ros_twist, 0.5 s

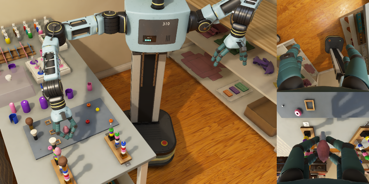R 552 -442 113, 39 17 -91, -43 90 -1, 12, tips 19 -14 131, 19 14 131, -19 6 129, -19 -6 128. L 386 276 361, 0 0 -100, 0 -100 0, 112, tips 19 66 131, 19 -66 131, -19 -66 131, -19 66 131. Base. Camera 1333 -246 1076, -73 10 -68, 10 99 4

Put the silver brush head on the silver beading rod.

right_twist: {linear: {x: -0.010, y: 0.214, z: 0.078}, angular: {x: 0.00, y: 0.00, z: -0.01}}
right_gripper: {position: 0.000}
right_thumb: {thumb_x: 0.000, thumb_y: 0.000, thumb_z: 0.000}
right_index: {index_x: 0.000, index_y: 0.000, index_z: 0.000}
right_middle: {middle_x: 0.000, middle_y: 0.000, middle_z: 0.000}
right_ring: {ring_x: 0.000, ring_y: 0.000, ring_z: 0.000}
left_twist: {linear: {x: 0.000, y: 0.000, z: 0.000}, angular: {x: 0.00, y: 0.00, z: 0.00}}
left_gripper: {position: 0.112}
left_thumb: {thumb_x: 0.000, thumb_y: 0.000, thumb_z: 0.000}
left_index: {index_x: 0.000, index_y: 0.000, index_z: 0.000}
left_middle: {middle_x: 0.000, middle_y: 0.000, middle_z: 0.000}
left_ring: {ring_x: 0.000, ring_y: 0.000, ring_z: 0.000}
cmd_vel: {linear: {x: 0.000, y: 0.000}, angular: {z: 0.000}}
